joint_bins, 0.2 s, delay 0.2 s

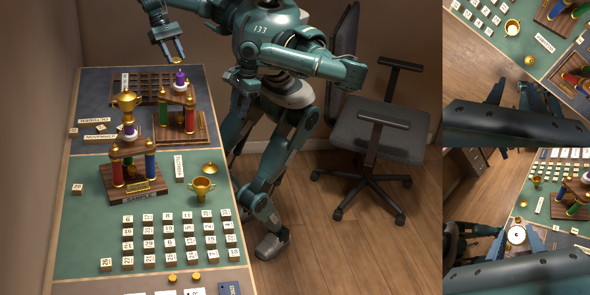R joints 94 59 -75 121 -59 64 -27, 376 -87 295, 2 71 -71, 100 -3 0, 40. L joints 127 64 -107 119 -74 92 47, 392 268 273, 14 -1 -99, -11 -99 0, 44. Torso joints 331. Base. Camera 1368 1315 1202, -53 -60 -60, -77 63 4

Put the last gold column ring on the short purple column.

128 123 127 128 125 126 132 71 128 128 128 128 128 128 128 102 128 128 128 128
